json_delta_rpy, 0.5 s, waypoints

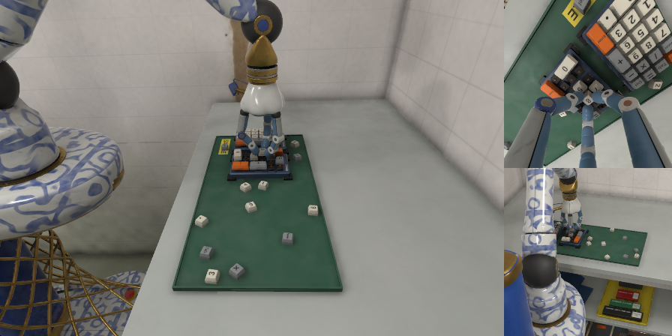R 553 78 56, 0 -1 -100, 97 25 -1, 15, tips 0 -16 147, 14 8 147, -13 7 147. Base. Camera 554 -497 372, -4 84 -54, 100 3 -3

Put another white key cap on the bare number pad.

{"arm": {"position": {"x": 0.1, "y": 0.1, "z": 3.1}, "grip": 0.16, "thumb": {"thumb_x": 0.0, "thumb_y": -3.8, "thumb_z": 0.3}, "index": {"index_x": 2.8, "index_y": 1.6, "index_z": 0.3}, "middle": {"middle_x": -2.5, "middle_y": 1.4, "middle_z": 0.4}}}
